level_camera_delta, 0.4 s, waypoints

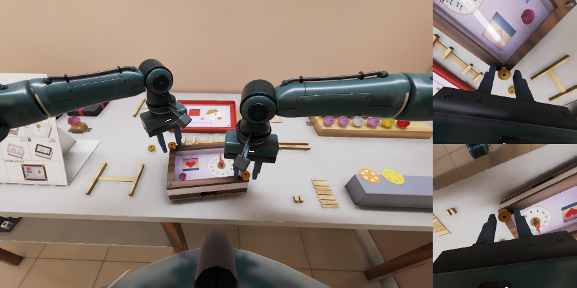R 75 382 289, 0 100 1, -99 0 14, 36. L -133 384 394, 0 100 0, -83 0 -55, 36. Base. Head 0 44. Camera 458, 0 69 72, 100 0 0

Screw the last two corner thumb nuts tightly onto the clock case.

R502473505500484500500 L497473501500486500500 B500500500
